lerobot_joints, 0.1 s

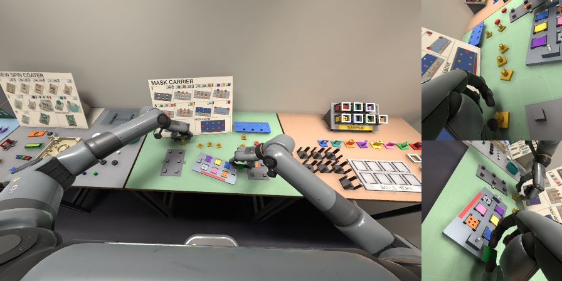R joints 4 46 -29 127 55 -65 -25, 441 -126 41, 5 -1 -100, 36 93 1, 10, tips 17 28 108, 25 63 109, 6 45 64, -14 42 57. L joints 39 52 -49 92 83 -52 -34, 597 164 29, 1 1 -100, -39 92 0, 8, tips 17 -29 108, 25 -64 109, 6 -44 75, -13 -40 67. Torso joints 720. Base. Camera 126 2 618, 62 2 -78, 3 -100 0
{"right_j1.pos": 4.5, "right_j2.pos": 46.4, "right_j3.pos": -28.8, "right_j4.pos": 127.0, "right_j5.pos": 55.2, "right_j6.pos": -65.3, "right_j7.pos": -24.7, "right_grip.pos": 10, "right_thumb_x.pos": 17.1, "right_thumb_y.pos": 27.8, "right_thumb_z.pos": 107.7, "right_index_x.pos": 25.4, "right_index_y.pos": 62.8, "right_index_z.pos": 109.2, "right_middle_x.pos": 5.6, "right_middle_y.pos": 45.0, "right_middle_z.pos": 63.6, "right_ring_x.pos": -13.5, "right_ring_y.pos": 42.3, "right_ring_z.pos": 56.6, "left_j1.pos": 39.4, "left_j2.pos": 52.4, "left_j3.pos": -49.2, "left_j4.pos": 92.1, "left_j5.pos": 83.2, "left_j6.pos": -52.2, "left_j7.pos": -34.4, "left_grip.pos": 9, "left_thumb_x.pos": 17.4, "left_thumb_y.pos": -29.0, "left_thumb_z.pos": 107.9, "left_index_x.pos": 25.5, "left_index_y.pos": -63.9, "left_index_z.pos": 109.0, "left_middle_x.pos": 5.6, "left_middle_y.pos": -43.8, "left_middle_z.pos": 74.8, "left_ring_x.pos": -13.1, "left_ring_y.pos": -40.3, "left_ring_z.pos": 67.1, "t1.pos": 719.7, "forward.pos": 0.0, "left.pos": 0.0, "turn_left.pos": 0.0}

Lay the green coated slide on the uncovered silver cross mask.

{"right_j1.pos": 7.7, "right_j2.pos": 40.1, "right_j3.pos": -36.3, "right_j4.pos": 126.5, "right_j5.pos": 42.7, "right_j6.pos": -65.9, "right_j7.pos": -15.6, "right_grip.pos": 0, "right_thumb_x.pos": 17.4, "right_thumb_y.pos": 33.3, "right_thumb_z.pos": 105.2, "right_index_x.pos": 24.4, "right_index_y.pos": 56.7, "right_index_z.pos": 106.5, "right_middle_x.pos": 5.6, "right_middle_y.pos": 45.2, "right_middle_z.pos": 63.5, "right_ring_x.pos": -13.4, "right_ring_y.pos": 42.4, "right_ring_z.pos": 56.5, "left_j1.pos": 39.4, "left_j2.pos": 52.3, "left_j3.pos": -49.1, "left_j4.pos": 92.1, "left_j5.pos": 83.3, "left_j6.pos": -52.1, "left_j7.pos": -34.5, "left_grip.pos": 9, "left_thumb_x.pos": 17.3, "left_thumb_y.pos": -29.6, "left_thumb_z.pos": 107.1, "left_index_x.pos": 25.4, "left_index_y.pos": -64.1, "left_index_z.pos": 109.0, "left_middle_x.pos": 5.6, "left_middle_y.pos": -43.8, "left_middle_z.pos": 75.0, "left_ring_x.pos": -13.2, "left_ring_y.pos": -40.4, "left_ring_z.pos": 66.6, "t1.pos": 719.8, "forward.pos": 0.0, "left.pos": 0.0, "turn_left.pos": 0.0}
